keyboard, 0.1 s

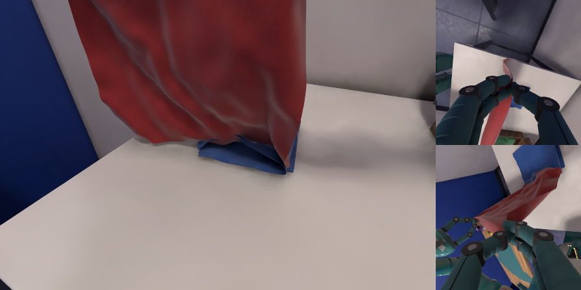R 62 -81 170, -63 71 31, 45 66 -60, 0, tips 0 3 142, 12 0 146, -12 3 148. L -162 -50 279, 9 99 6, 19 -8 98, 0, tips 0 6 146, 12 -5 147, -12 -4 148. Base. Head 26 35. Camera 192, 0 58 82, 100 0 0

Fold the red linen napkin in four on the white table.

R> d1 f1 w5 L> d1 w6
